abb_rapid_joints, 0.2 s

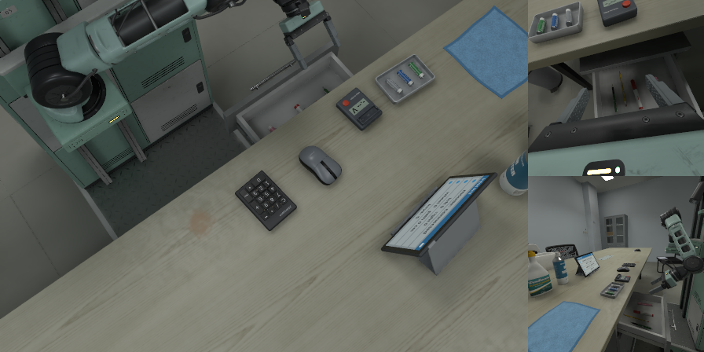R joints -71 67 29 84 93 -76 145, 396 454 747, 77 0 -64, 0 -100 -1, 100. Torso joints 589. Camera 987 -129 2029, -30 19 -94, 60 80 -2
MoveAbsJ [-71.2,66.8,29.3,84.4,92.6,-76.1,144.7], vmax, fine, tool0;
g_MoveTo 99.7;
Set_torso [588.9];

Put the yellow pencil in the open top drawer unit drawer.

MoveAbsJ [-71.2,66.7,29.4,84.2,92.8,-76.3,144.4], vmax, fine, tool0;
